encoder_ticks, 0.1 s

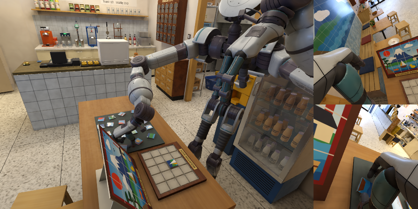R joints 82 34 -95 92 -145 84 -73, 752 -150 19, 0 -1 -100, 78 -63 1, 29, tips 24 24 134, 24 92 135, 9 54 93. L joints 85 55 -38 114 65 -103 42, 648 304 505, 0 0 -100, -100 0 0, 119, tips 22 14 152, 30 -130 154, 6 -130 154. Torso joints 543. Base. Camera 1091 474 666, -60 -65 -47, -75 66 5
2980,2433,972,3095,397,3007,1218,29,24,24,134,24,92,135,9,54,93,3013,2679,1613,3348,2790,876,2529,119,22,14,152,30,-130,154,6,-130,154,543,0,0,2048

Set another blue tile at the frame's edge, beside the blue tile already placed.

2977,2431,971,3092,394,3004,1220,23,24,28,134,25,87,135,9,55,92,3013,2679,1613,3348,2790,876,2529,119,22,14,152,30,-130,154,6,-130,154,543,0,0,2048
